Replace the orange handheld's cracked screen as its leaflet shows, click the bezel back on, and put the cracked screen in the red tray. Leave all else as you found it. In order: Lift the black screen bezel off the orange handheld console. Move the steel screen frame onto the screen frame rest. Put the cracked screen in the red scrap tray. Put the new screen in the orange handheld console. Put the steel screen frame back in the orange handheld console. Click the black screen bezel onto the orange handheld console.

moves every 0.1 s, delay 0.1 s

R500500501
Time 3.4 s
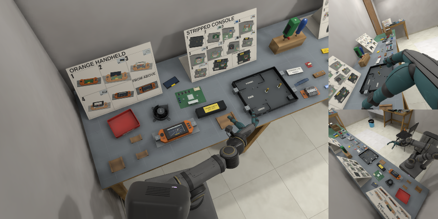C563 R577739364489540591599499512080t513490603i518589604m503590605e487728280

hold
Re496500508
hold
hold
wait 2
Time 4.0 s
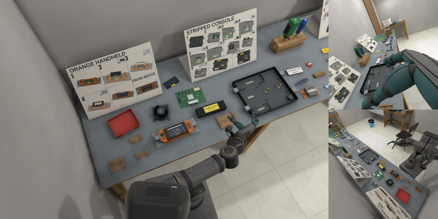C563 R576739364489540591599499512080t513490603i518589604m503590605e486728281

hold
B500499500
B500493502
B499483505
B498470508
B497458510
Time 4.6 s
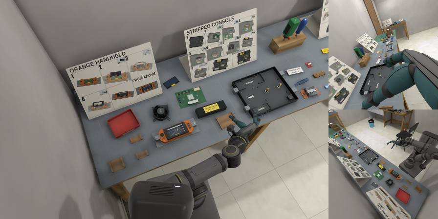C563 R579739365489540591599499513080t513490603i518589604m503590605e489728282

B497447513
B497439516
B497433518
B497430518
B497428518
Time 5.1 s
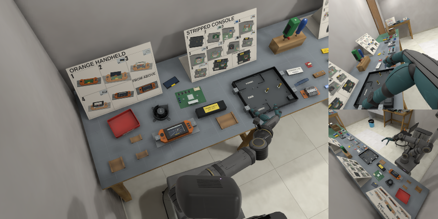C563 R601739372485540590598499517080t513490603i518589604m503590605e515728285

B497429518
B497432518
B497438517
B497445515
B497455512
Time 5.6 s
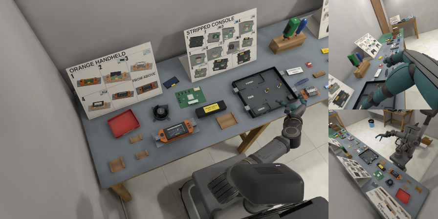C563 R631739385478540589597499524080t513490603i518589604m503590605e548728292

B498466508
B499479505
hold
hold
hold
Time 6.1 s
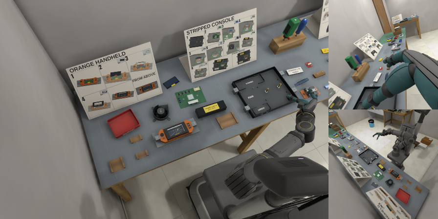C563 R641739389476540589597499526080t513490603i518589604m503590605e563728295

hold
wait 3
Rm500499500
Ri498500500m500484499
Ri496500500m500463488
Ri496500500m501453468
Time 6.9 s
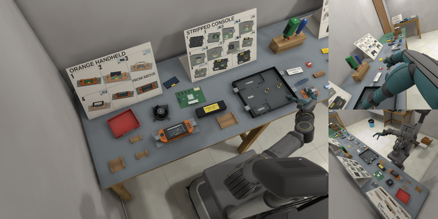C563 R641739389477540589597499526080t513490603i517589604m503585605e563728295

Ri497500500m502465463
Rm501485473
hold
Rm500499494
hold
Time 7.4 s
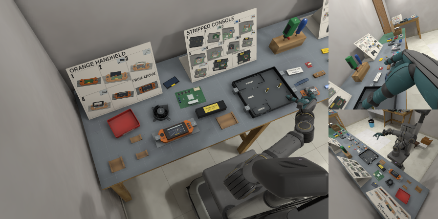C563 R641739389477540589597499526061t513489603i513589604m505537566e563728295

R500498501
R500492501e500492500
R500484501e500484500
R500474501e500475500
R501467501e500470501
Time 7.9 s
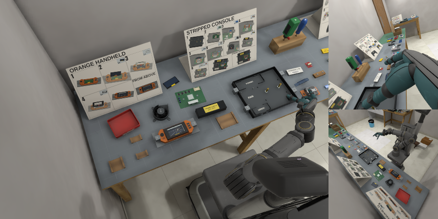C563 R641737389477540589597499526060t513489603i513589604m505536563e562727295

R500464501e500469501
R501465501e500469502
R500469502e500470501
R500470502e500470501
R500470502e500470500
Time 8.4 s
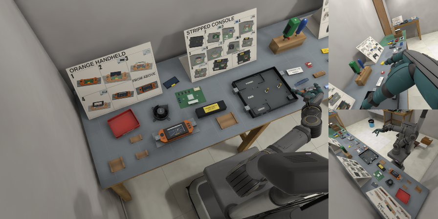C563 R641725389477540589597499526060t513489603i513589604m505536563e562716296

R501470501e500470500
R501470501e500470500
R501472501e500470499
R500476501e501470498
R500483501e501476498
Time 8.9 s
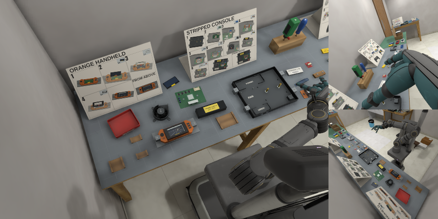C563 R641713389477540589597499526060t513489603i513589604m505536563e562704296

hold
hold
hold
hold
hold
R500501503499500500500
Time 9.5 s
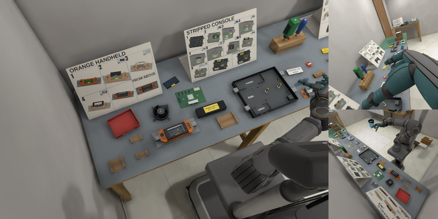C563 R641709389477540589597499526060t513489603i513589604m505536563e563699295

R498508508495498498500
R493519517489496496500
R487534528480492492500e515487508
R478551538472487487500e522481513
R467566547467481484500e531476518
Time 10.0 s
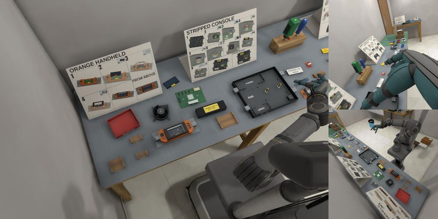C563 R639714392475548584596498529060t513489603i513589604m505536563e564697297

R454580552466476483500e538472524
R438590554468471484500e544471530
R419597550472465484500
R398600541476458485500
R377599527481452487500
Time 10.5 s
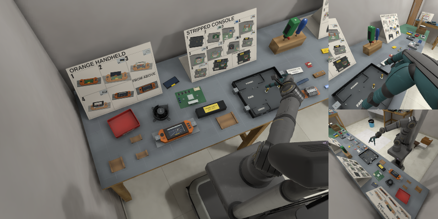C563 R619747411469584544579498561060t513489603i513589604m505536563e578687305

R359593508486448491500
R346582488491445496500
R340567466495444501500
R341550448498445507500
R350532434500449512500
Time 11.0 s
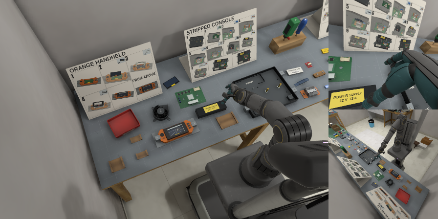C563 R567780410462592506525504597060t513489603i513589604m505536563e594682324

R364516426501455516500
R386502425502461518500
R411494431501469517500
R436491444500477515500
R460492462500485511500
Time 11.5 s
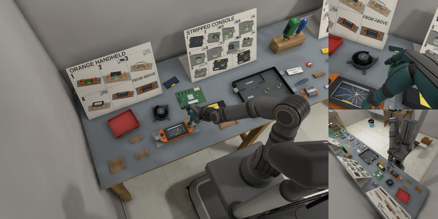C563 R521785383449585483471502596060t513489603i513589604m505536563e600686343

R478494478
hold
R497499497
hold
hold
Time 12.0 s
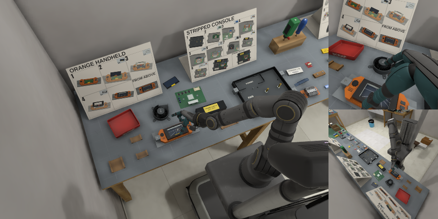C563 R513783375445581478462500593060t513489603i513589604m505536563e601688348

hold
hold
hold
R501499501
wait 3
R501501501
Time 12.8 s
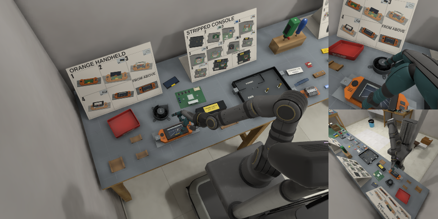C563 R513783376445580478462500593060t513489603i513589604m505536563e601688348

R501505501t500506501i500495501
R501512501t500511501i500489501
R500520501t500512501i500487501
R500527501499500500500t500505501i500495501
R501528502t501520500i501481500m500500498
R501525501t500504500i500497500m500500499
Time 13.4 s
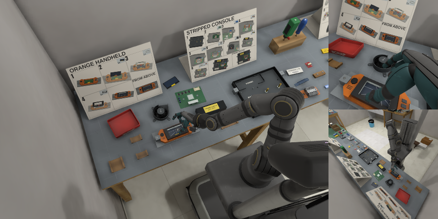C563 R513787376445580478462500592043t513501605i513577606m505536563e600691354

R501517501t500500499
Rt499495499i499506499m500500501
hold
hold
hold
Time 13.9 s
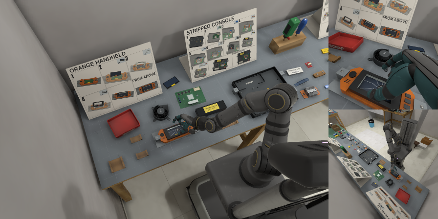C563 R513794376445580477462500592036t513506605i513573605m505536562e599696361

hold
R501504501t500496500i500505500
R500508501t500493500i500507500
R500513501
R500515501
R500517500
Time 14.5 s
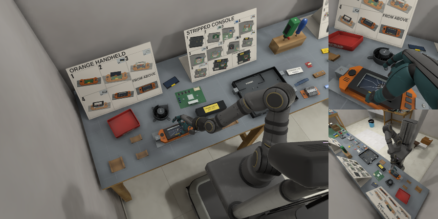C563 R513796376445580477462500592046t512499604i512579605m505536563e598697362

R500517501
R500516500
R500514501
R500511500
R501509501
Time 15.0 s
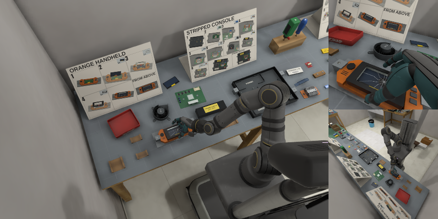C563 R513802376445580477462500592047t512498604i513580605m505536563e597703368

R501506500
hold
hold
Rt500503500i500496500
Rt500506500i500494500
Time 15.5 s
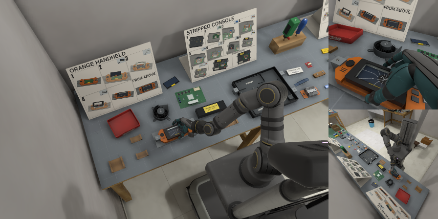C563 R513804376445580477462500592047t512498604i513580605m505536563e596705370

Ri500494500
Rt500505500i500494500
Rt500505500i500494500
Ri500499500
R500500500t501506500i501492500m500500499
Rt502519499i502479498m500500498
Rt502531495i503466493m501500497
Rt502534493i503465492
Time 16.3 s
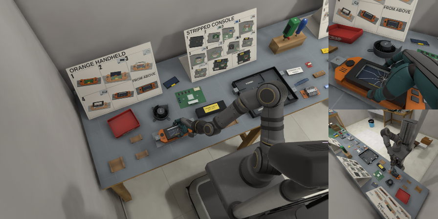C563 R513804376445580477462500593035t513506605i513571605m505536561e596705370

Rt503536492i504465491m500500497
Ri504465491
Rm500500497
Rt502535492
hold
Rm500500497
hold
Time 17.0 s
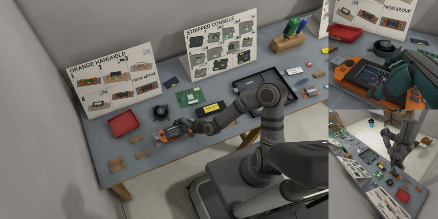C563 R513804376445580477462501593035t513507605i514571605m505536556e596705370

hold
R500497500
R500495500m500501499
R500492500
R500490500
R500488500
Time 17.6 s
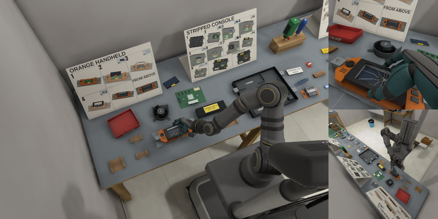C563 R513804376445580477462500593035t512507605i514571605m505537553e597704369

R500487501
R500485501
R501486501
R500489500
Rt505535492
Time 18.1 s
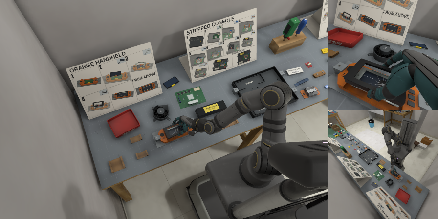C563 R513799376445580477462500592035t512507605i515571605m505538553e597700365

hold
hold
hold
R504495503t502532493i501467492
R509491506t502528495i501471494
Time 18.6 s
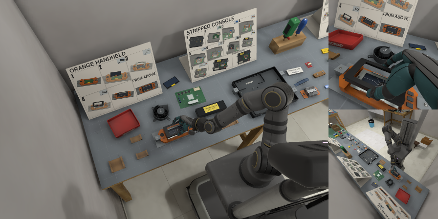C563 R513797376445580477462500592035t514507605i515571605m505538553e598698364

R520489513t502525496i501474495
R531489520t501523497i502476497
R541492527t500522497i502478497
R547495531t500520497i503479497
R551498531t499519498i503479498
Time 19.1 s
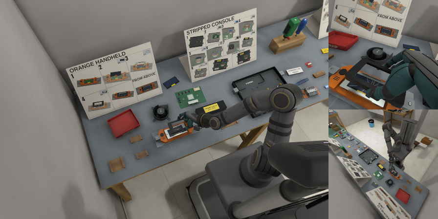C563 R520794381445580477462500593035t515506605i511572605m505538553e606696361

R553499530500501500500i502480498
R555500527t499519498
R556500523t500519498i502481498
R557500518t500518498
R558500513
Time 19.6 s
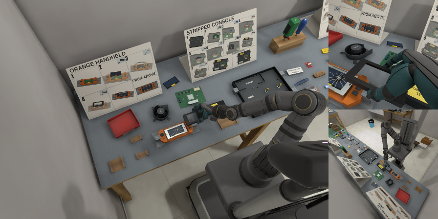C563 R538794391445580477463500593036t513506604i512571605m505538553e626700357

R559499508
R560500504
R562500500
R563503497
R560508496
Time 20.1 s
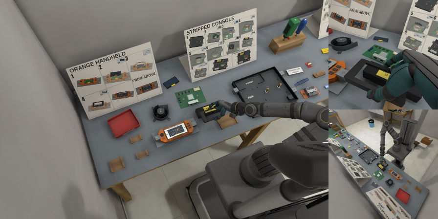C563 R561794394445580478463500593036t513506604i513571605m505538553e648710343

R554514495
R540518497
R525519498
R512515499
hold
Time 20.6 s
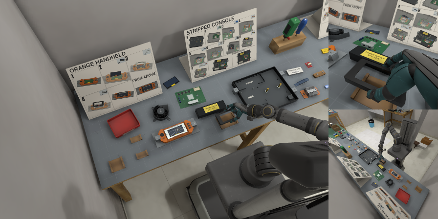C563 R580798393444580478463500593036t513506604i513571605m505538553e659723326

hold
hold
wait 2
Rt501518499i501482498
hold
hold
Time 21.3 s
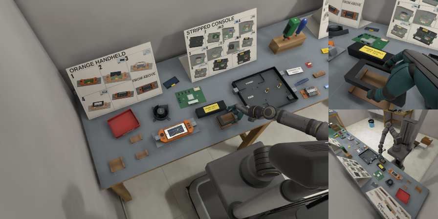C563 R581801393445580478463500593036t513506604i513571605m505538553e660724326

R499500501
hold
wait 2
R499504500
R499508500500499500500
R498513500
